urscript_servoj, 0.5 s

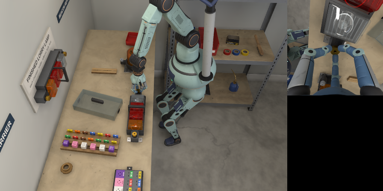R joints -25 22 127 -9 23 60, 326 162 71, 0 0 -100, 89 -45 1, 19, tips 0 -18 146, 15 8 146, -15 10 146. Torso joints 271. Base. Camera 539 1276 1323, -14 -64 -76, -98 22 0
servoj([-0.4386, 0.3816, 2.2234, -0.1614, 0.4098, 1.0507])
rq_move(220)
set_thumb([0.000, -0.018, 0.146])
set_index([0.015, 0.008, 0.146])
set_middle([-0.015, 0.010, 0.146])
set_torso([0.271])
set_base([0.000, 0.000, 0.0000])

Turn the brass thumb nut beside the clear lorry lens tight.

servoj([-0.4364, 0.3784, 2.2250, -0.1534, 0.4094, 2.2246])
rq_move(247)
set_thumb([0.000, -0.004, 0.139])
set_index([-0.004, -0.001, 0.135])
set_middle([0.001, -0.001, 0.136])
